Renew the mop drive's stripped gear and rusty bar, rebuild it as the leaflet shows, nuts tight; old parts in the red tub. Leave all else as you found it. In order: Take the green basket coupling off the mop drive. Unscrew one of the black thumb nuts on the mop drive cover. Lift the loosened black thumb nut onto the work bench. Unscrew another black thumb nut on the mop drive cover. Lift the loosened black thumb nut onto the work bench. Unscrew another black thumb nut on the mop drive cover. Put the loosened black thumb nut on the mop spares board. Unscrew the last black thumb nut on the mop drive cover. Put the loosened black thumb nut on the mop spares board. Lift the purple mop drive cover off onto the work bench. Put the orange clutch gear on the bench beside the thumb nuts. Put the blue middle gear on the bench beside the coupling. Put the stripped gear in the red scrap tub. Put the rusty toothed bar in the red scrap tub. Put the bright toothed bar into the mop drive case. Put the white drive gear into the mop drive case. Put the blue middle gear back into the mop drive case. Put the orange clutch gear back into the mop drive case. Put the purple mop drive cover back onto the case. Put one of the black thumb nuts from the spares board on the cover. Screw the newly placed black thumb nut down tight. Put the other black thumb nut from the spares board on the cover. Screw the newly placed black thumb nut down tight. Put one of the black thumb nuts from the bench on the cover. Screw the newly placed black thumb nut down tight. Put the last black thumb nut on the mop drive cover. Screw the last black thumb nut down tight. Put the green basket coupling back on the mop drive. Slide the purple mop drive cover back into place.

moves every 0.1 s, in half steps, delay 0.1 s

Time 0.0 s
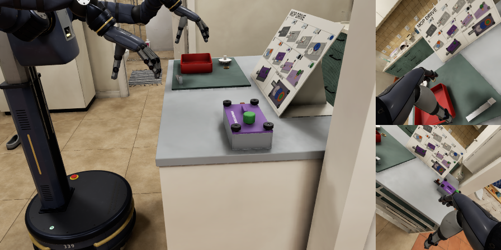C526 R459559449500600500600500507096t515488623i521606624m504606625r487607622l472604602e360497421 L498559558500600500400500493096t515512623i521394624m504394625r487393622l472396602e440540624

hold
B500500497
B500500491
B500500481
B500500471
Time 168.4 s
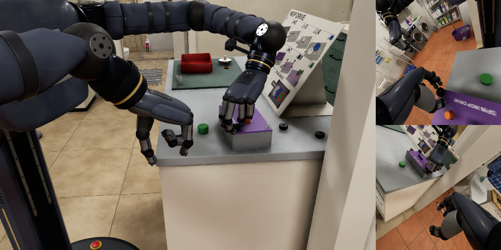C526 R486568358500600500590500543027t515517624i515575625m506543574r490541566l479539559e412517286 L524582410499600499572501569032t515477625i524429625m506430625r490460566l479461559e505528493

hold
L500498500500500500500
hold
hold
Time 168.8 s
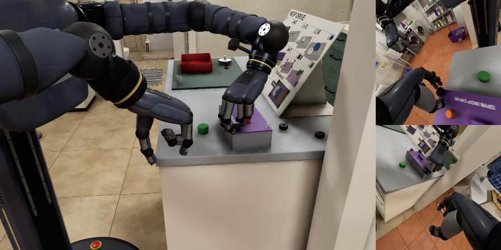C526 R486568358500600500590500543027t515517624i515575625m506543574r490541566l479539559e412517286 L524582411500600500574500568032t515477625i524429625m506430625r490460566l479461559e506528492

Lt500494500i500505500m500505500
hold
Li500505500m500505500
L500500500500498500500t500495500i500505500m500505500
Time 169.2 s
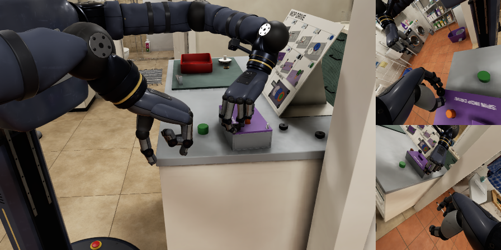C526 R486568358500600500590500543027t515517624i515575625m506543574r490541566l479539559e412517286 L524582410500600500573500568022t515471625i524434625m506435625r490460566l479461559e506528492

Lt500496500i500505500m500505500
L500500500500498500500t500495500i500505500m500505500
Lt500496499i500502500m500502499
L500500502500490500500t501488496i499504498m500505497r500499498l500499498
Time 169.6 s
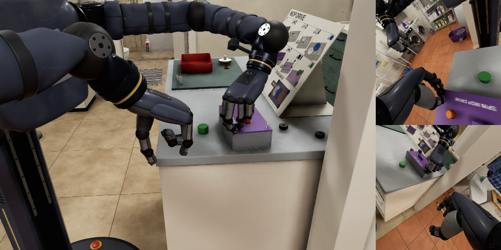C526 R486568358500600500590500543027t515517624i515575625m506543574r490541566l479539559e412517286 L524582410500600500573500569018t515470625i524437626m506438626r490460566l479461559e506528492

L500502502502450500500t502481493i498508497m500508496r500500497l501500497
L500502502502412500500t502480493i498509497m500509496l501500497e476482572
L498498502498406498500t502480493i498510497r500500497l501499498
L498498500498414498500t502481494r500500497l501500498e474460552
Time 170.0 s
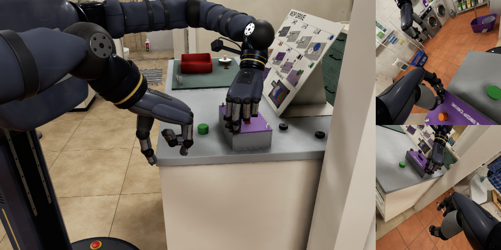C526 R486568358500600500590500543027t515517624i515575625m506543574r490541566l479539559e412517286 L524582411500600501528499596015t514467624i524437625m506438625r490460563l479461556e501525504

L498500498500420500500l500500498
L500500498500428500500r500500497l500500498
L500500500498432500500
L498500500500434500500t504481493r500499497l500499498e496486504
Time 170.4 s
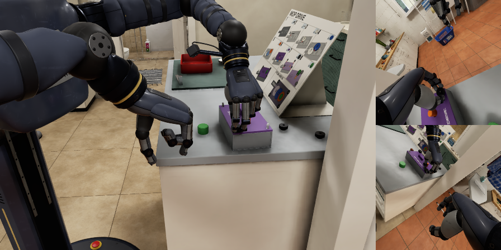C526 R486568358500600500590500543027t515517624i515575625m506543574r490541566l479539559e412518286 L524582411500600500472500596015t514467624i524438625m506438625r490460559l479460554e498517509

L498500500500432500500
L500500498500426500500
L500500498500422500500r500499499l500499498
L500500498500414500500
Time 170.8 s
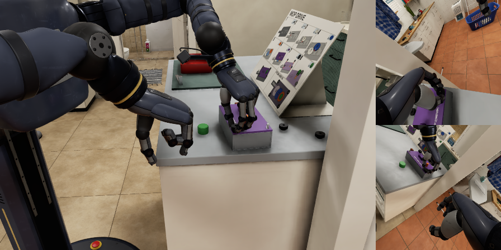C526 R486568358500600500590500543027t515517624i515575625m506543574r490541566l479539559e412517286 L523582411500600500426500567015t514467624i524438625m506438625r490459557l479459552e499517507

L500500498502400500500
L500500498502392500500r499499499
L502500498502388500500e531498395
L502500498502386502500
